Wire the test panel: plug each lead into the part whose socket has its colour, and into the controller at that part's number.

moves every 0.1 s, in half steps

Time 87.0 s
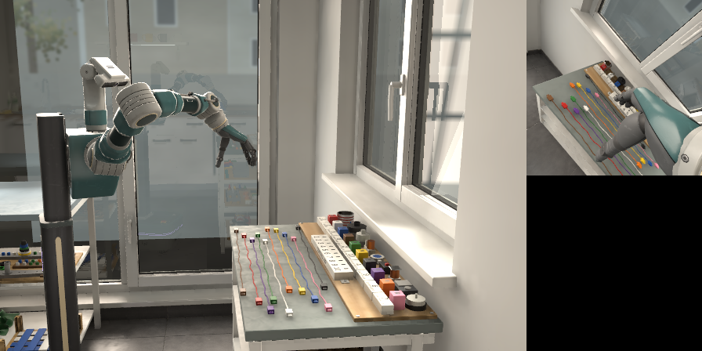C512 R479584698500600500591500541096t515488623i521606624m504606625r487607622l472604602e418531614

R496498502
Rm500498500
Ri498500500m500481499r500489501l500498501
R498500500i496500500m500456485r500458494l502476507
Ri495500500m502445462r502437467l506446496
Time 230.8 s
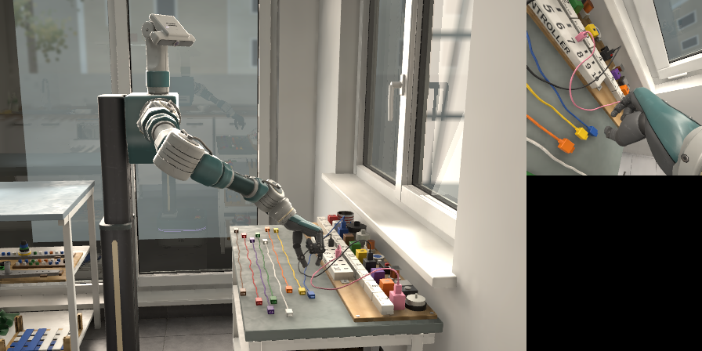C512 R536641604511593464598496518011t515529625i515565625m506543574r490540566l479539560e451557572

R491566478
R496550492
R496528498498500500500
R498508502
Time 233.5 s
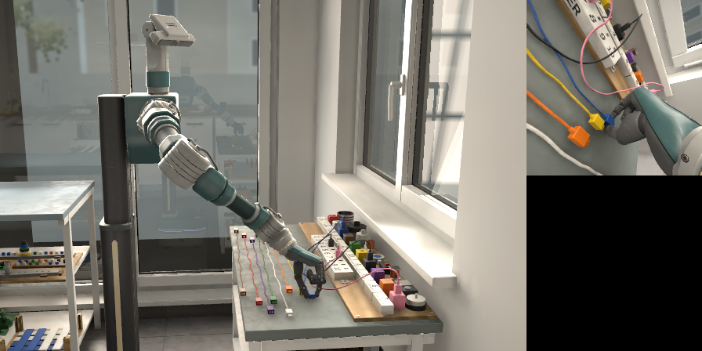C512 R536658596510592463598496517005t513532624i516560625m506543573r490540565l479539559e454563574

R498504500t503514496i502488496m500500497r500500497l501500497
R508502502m500500497r500500497l501500497
R520502503m500500497r500500497
R526502505t504513496m500500497r500500497l500500498
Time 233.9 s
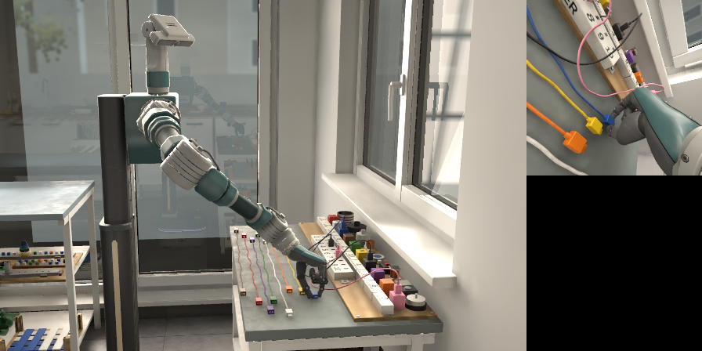C512 R538658596510592463599496517004t512532624i516559625m506544570r490540562l479539556e455563574

R526502507m500500497r500500497l500500498
R516502505
Rt503510497i501492497m500500498l500500499
Rt501504499i500497499m500500501r500500501
Rt500499500i500501500l500500501
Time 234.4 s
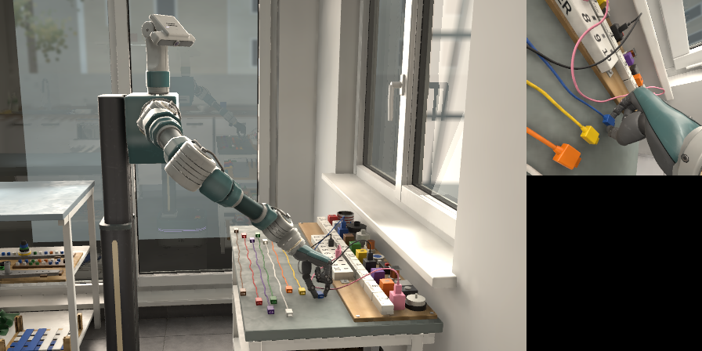C512 R542658597510592463599496517004t512532624i516559625m507544567r490540559l479539553e457565576

Rt500499500i500501500
Rt500498500i500502500
Rt501497500i500502500
Ri500503500
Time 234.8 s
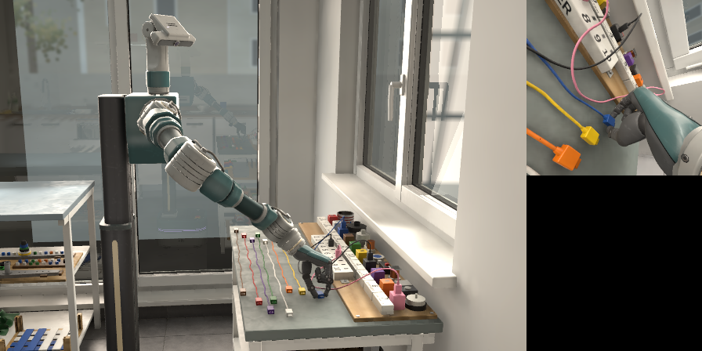C512 R542658597511592463598495517007t512531624i516561625m507544568r490540560l478539554e457565576

Rt501496500
R496502502498500500500
R494502508486500497500t501496501i499503501
R493504516472500496500
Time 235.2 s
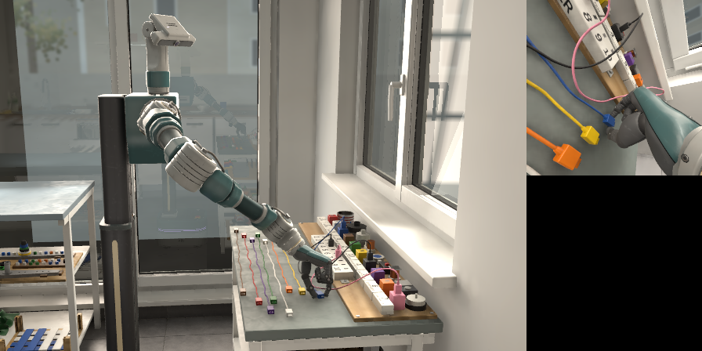C512 R542658597511591459598495517010t512528623i516563625m507544568r490540560l478539554e458565576

R495504520464500496500e529522520
R495504520464500494500i500501500
R495506522464500494500
R493506518466500496500t501501500i500500499
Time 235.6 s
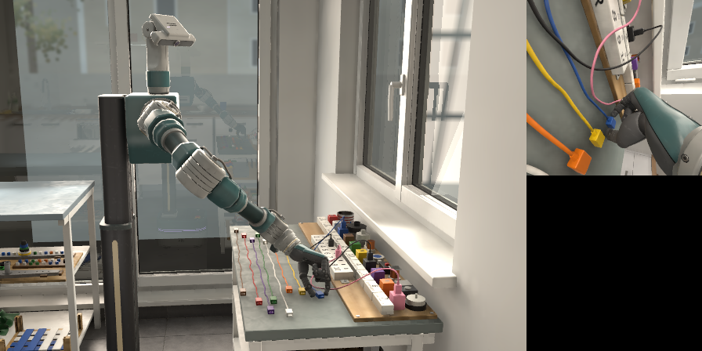C512 R541659599514579440598496518013t512526624i515565625m507544568r490540560l478539554e464571581

R495504512478500497500i500499499
hold
R498500502t503505500i500498500m500500506r500500505l500500505
Rt504510498i501493499m500500503r500501503l501500503
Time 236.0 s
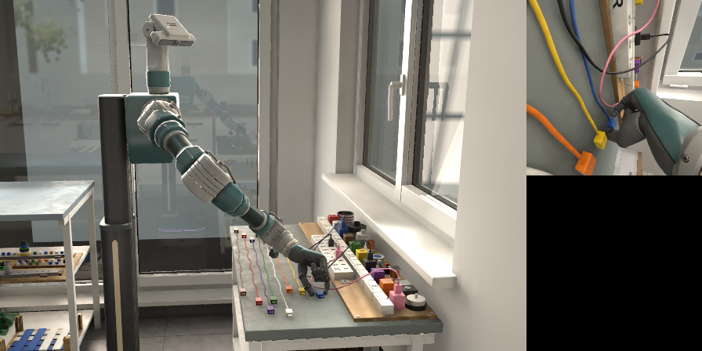C512 R541659601515570430598497518012t512527624i515565625m507544570r490540561l478539556e466574583

Rt504514496i502488497m500500499r500502499l501501500
Rt503512497i502489497r500500497
Rm500500497r500500497l500500498
R496500502t502508498m500500497r500500497l500500498
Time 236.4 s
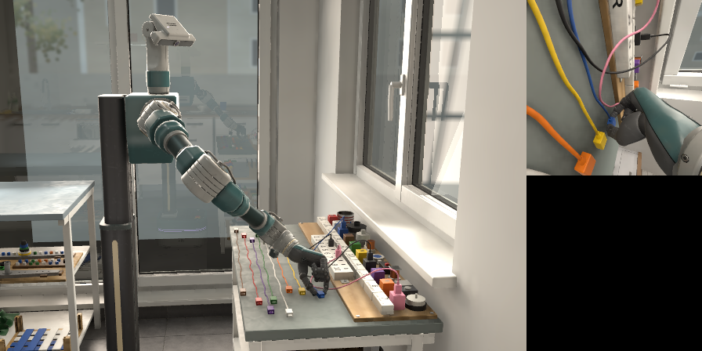C512 R541659601515570430598497518004t514534623i516561624m507544569r490541561l479540555e466574583

Ri502490497m500500497l500500498
Rt502509498m500500497r500501497l500501498
hold
R496488502t502512497i502487496m500500497l500501498
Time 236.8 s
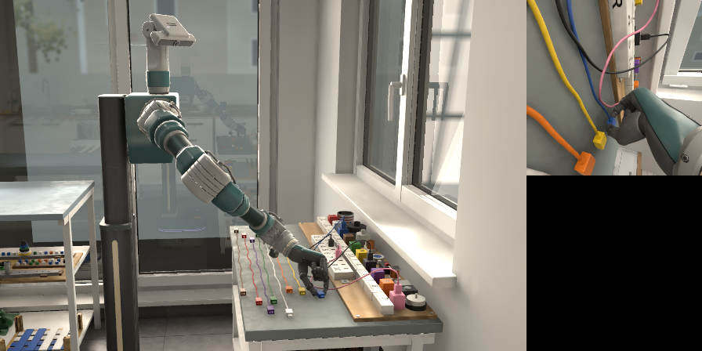C512 R541659601515570430598496518004t514534623i516561624m507544565r490541558l478541553e466574583

R496464504t502513496i502486495m500501498r499501498
R498436506504500500500t501511496i501488496l500501498
R497414514512502501500t501506498i500493498m500501499r499501499
R495408524522502503500t501504499i500495499r500501500
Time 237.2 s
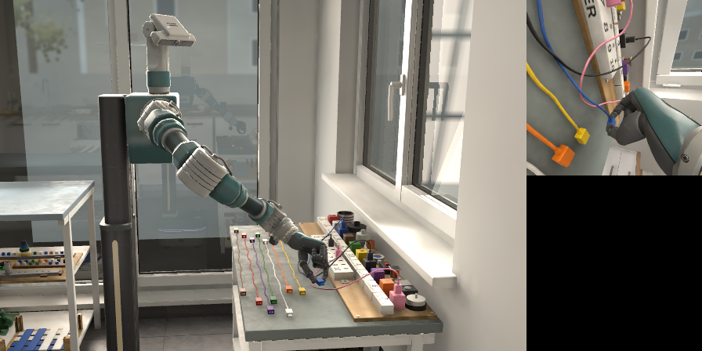C512 R541648603515573433598496518004t514533624i516561624m507545563r490542556l478542551e463568579

R494416538530502504500t501506499i501494499e481450477
R493432548534504504500t501508498i501492498e487462485
R495446556536504504500t501506498i501494498
R495460558536502504500
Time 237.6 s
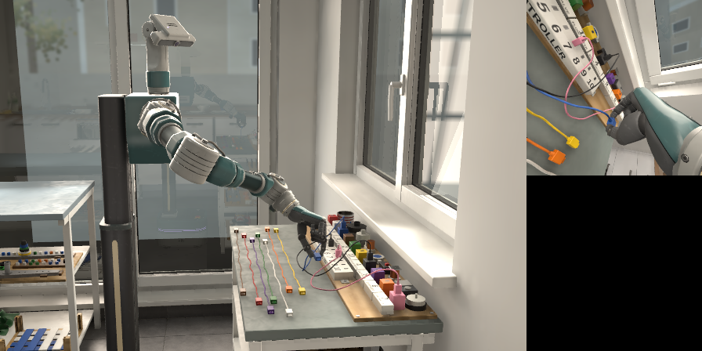C512 R540633613511587453599495514005t514533624i516561625m507545563r490543556l478542551e459560576

R495468560536502504500m500500501l500500501
R495476560534504506500
R499480562536504506500
R502484564536502504500
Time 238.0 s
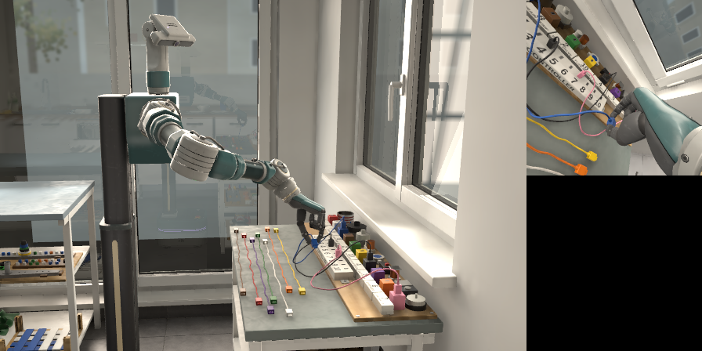C512 R540628627507597477599495511005t514533623i516561625m507545563r490543556l478542551e460559576

R503488562536502504500
R505490562536502504500
R507492562536504504500
R512494563536504504500t500505499
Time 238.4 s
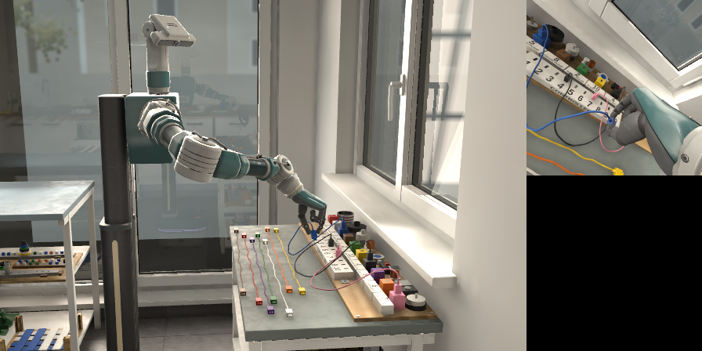C512 R541626639505600501600495508005t514533623i516561625m507545563r490543556l478542551e462560577

R516498565536502504500e521508513
R522500567536502504500
R528502569534504504500
R538510570532502504500
